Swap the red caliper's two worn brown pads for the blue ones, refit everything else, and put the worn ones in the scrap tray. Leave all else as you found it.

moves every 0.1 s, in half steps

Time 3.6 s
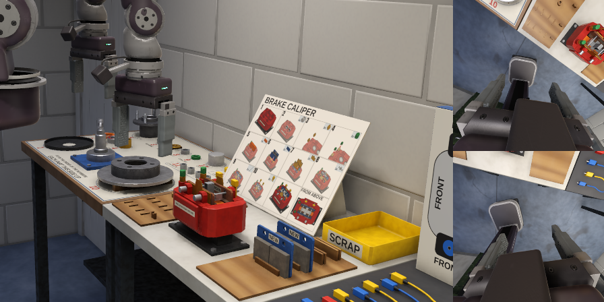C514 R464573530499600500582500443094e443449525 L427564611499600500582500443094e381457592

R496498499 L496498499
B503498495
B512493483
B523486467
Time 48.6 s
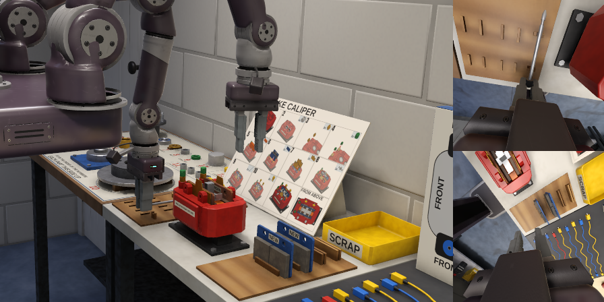C514 R513578555499600500598501522027e483462536 L455633615499600500554500416013e458505616

L498522499
L498524499
L498520499
hold
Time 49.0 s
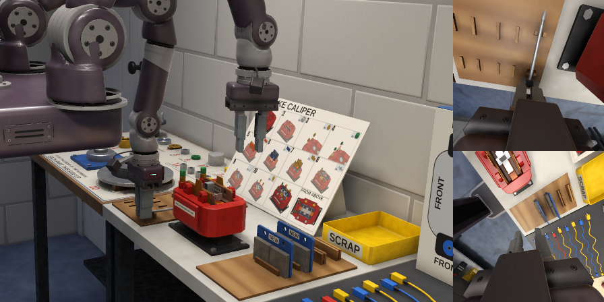C514 R514578555499600500598501522027e483462536 L455638615499600500554500416013e459510617

L498502499
hold
hold
L498498499500500500515
hold
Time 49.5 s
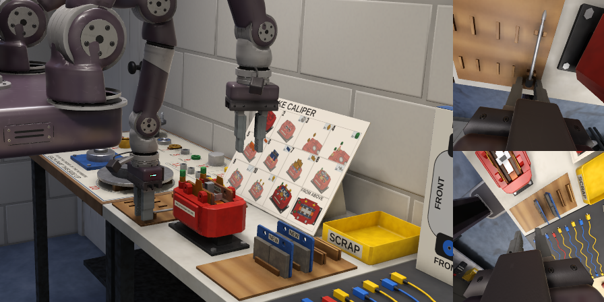C514 R513578555499600500598501522027e483462536 L455638615499600500554500416028e459510617

hold
hold
L498496499
L498480499
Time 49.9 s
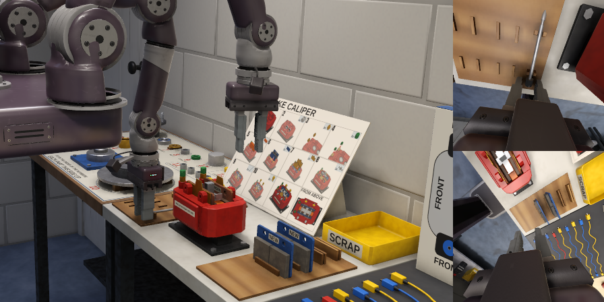C514 R513578555499600500598501522027e483462536 L455637615499600500554500416028e459510617

L501460498
L503440497
L506424496
L514414493
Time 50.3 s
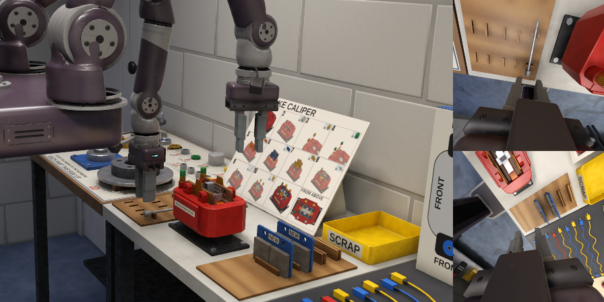C514 R513578555499600500598501522027e483462536 L456624614499600500554500416028e457498615

L522410487
L535406482
L546408476
L563420467
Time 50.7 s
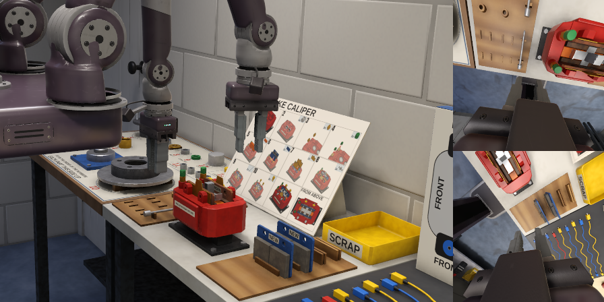C514 R513578555499600500598501522027e483462536 L465605610500600500554500416028e452480608

L577438458
L590466452
L597494453
L591514455
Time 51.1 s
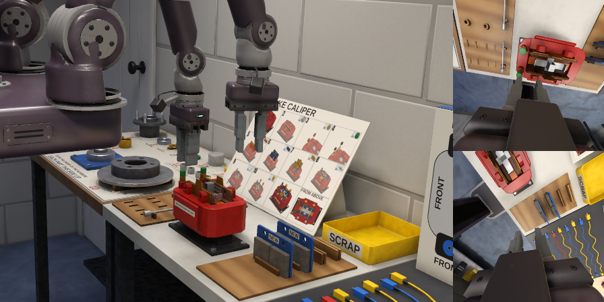C514 R514578555499600500598501522027e483462536 L484600601499600500554501416028e454477598

L579524459
L555530470
L530528484
L513518494
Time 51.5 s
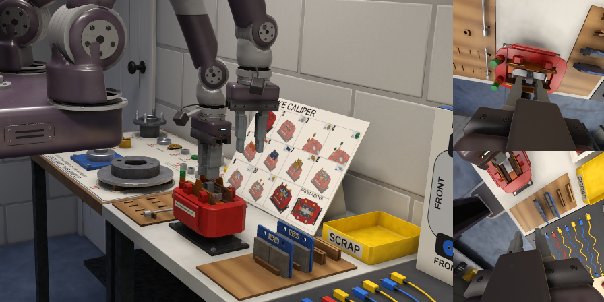C514 R514578555499600500598501522027e483462536 L494605595498600500554501416028e460486594

hold
hold
L498498499
hold
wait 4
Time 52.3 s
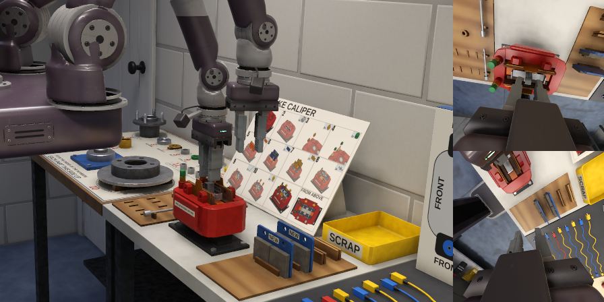C514 R514578555499600500598501522027e483462536 L494606595499600500554500416028e461487594

L497514501
L498528499
L498532499
L498528499
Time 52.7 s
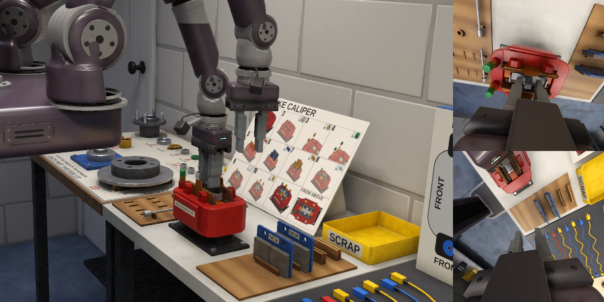C514 R514578555499600500598501522027e483462536 L494610595499600500554501416028e463491594

L497516501
L496506500
hold
hold
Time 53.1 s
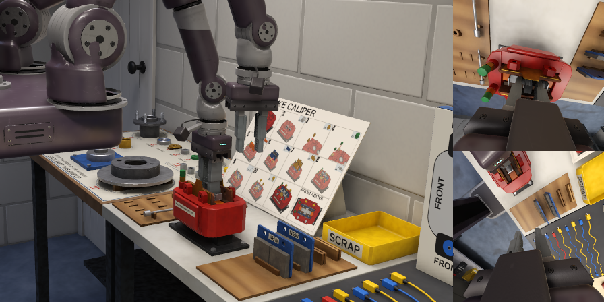C514 R514578555499600500598501522027e483462536 L494613595499600500554500416028e463493594

hold
hold
L498498499500500500472
hold
hold
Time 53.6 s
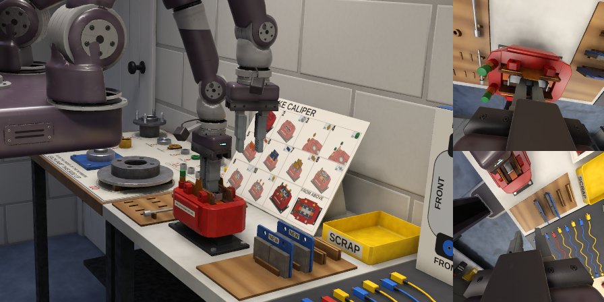C514 R514578555499600500598501522027e483462536 L494613595499600500554500416013e463493594

hold
L497488501
L497470501
L497452501
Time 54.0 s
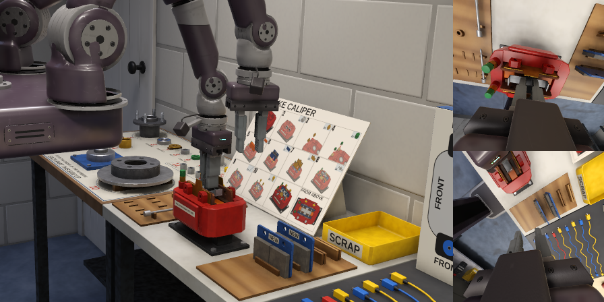C514 R514578555499600500598501522027e483462536 L494609595499600500554500416013e462490594

L498436506
L495430522
L493432549500500500500
L490446574
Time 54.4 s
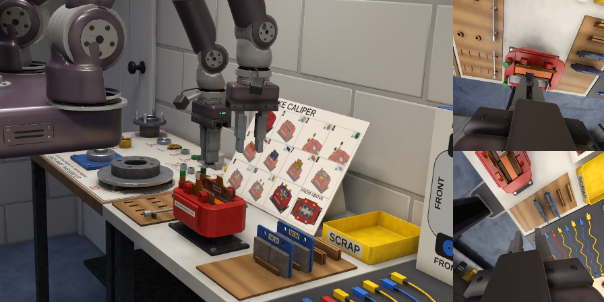C514 R514578555499600500598501522027e483462536 L494595602500600500554500416013e457480597

L487468592
L486496600
L485524602
L486546598
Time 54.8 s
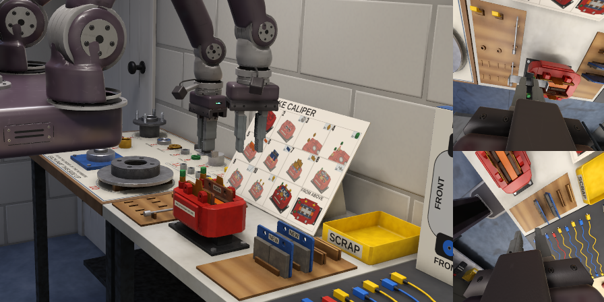C514 R513578555499600500598501522027e483462536 L491596623499600499554499416013e454479609

L487562592
L487572585
L489576582
L489576580
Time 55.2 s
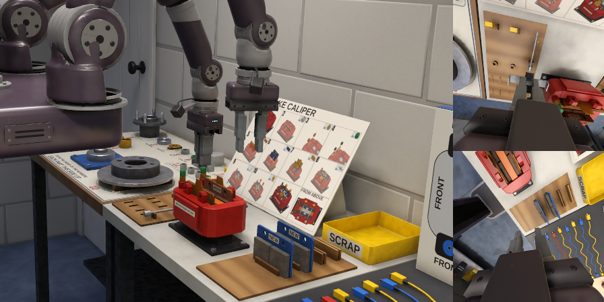C514 R514578555499600500598501522027e483462535 L489611640499600499554500416013e456492622

L490574578
L491572572
L490568563
L491560548
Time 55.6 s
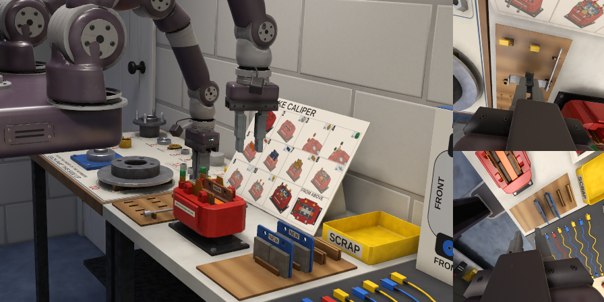C514 R513578555499600500598501522027e483462535 L487626655499600499554500416013e456508633

L494546530
L497530514
L499514504
hold
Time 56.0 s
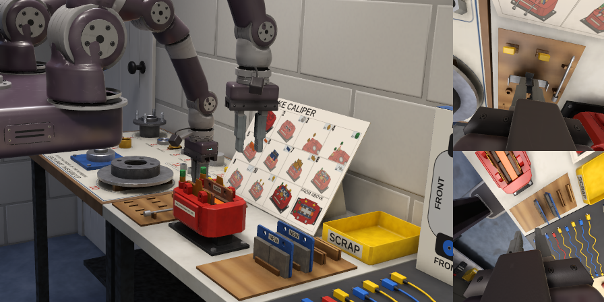C514 R513578555499600500598501522027e483462535 L487632658499600500554500416013e456516635

hold
hold
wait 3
L498508499
L501516498
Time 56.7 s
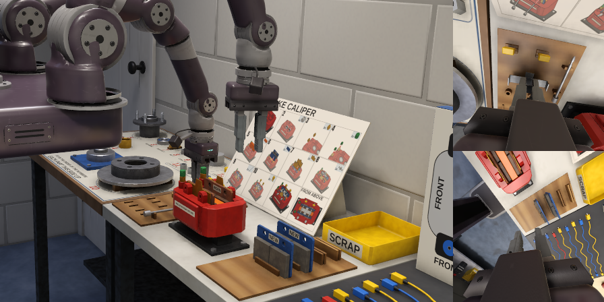C514 R513578555499600500598501522027e483462535 L487633658499600500554500416013e456517635

L501520498
L501516498
L498508499
hold
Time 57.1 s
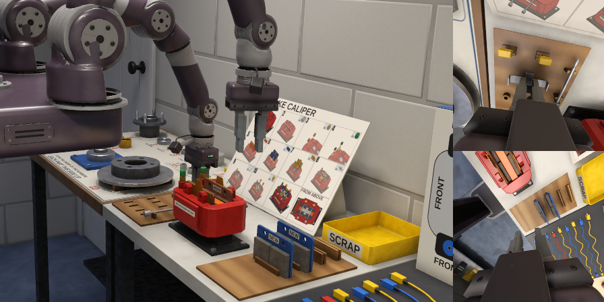C514 R513578555499600500598501522027e483462535 L487636657499600500554500416013e456520635

hold
hold
L498498499500500500515
hold
hold
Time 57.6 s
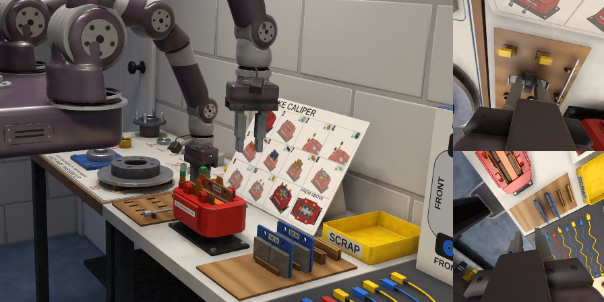C514 R513578555499600500598501522027e483462535 L487636657499600500554500416028e456520636

hold
L499496497
L499480497
L499462497
L498442488500506500500
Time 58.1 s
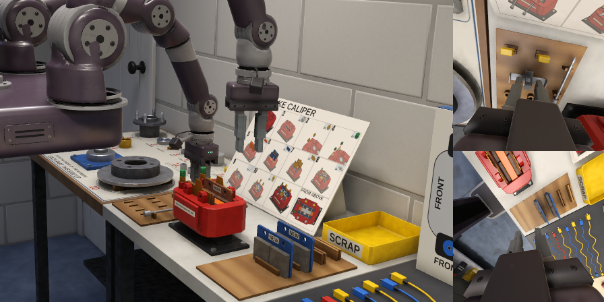C514 R513578555499600500598501522027e483462535 L487633657500600500554500416028e456517635

L499430476500514500500
L500428461500526500500
L501432451500534500500
L498440445499536502500
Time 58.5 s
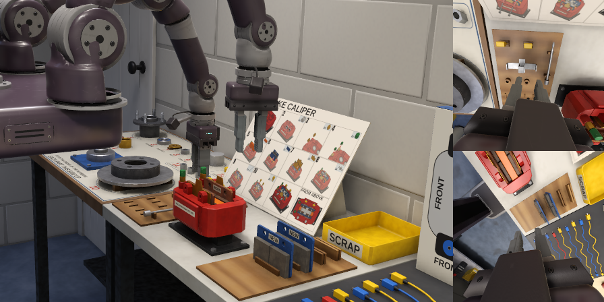C514 R513578555499600499598501522027e483462535 L488618650500600500539500408028e455502630

L499448444499538502500
L499454444499538502500
L499456444499538502500
L499458444498538499500
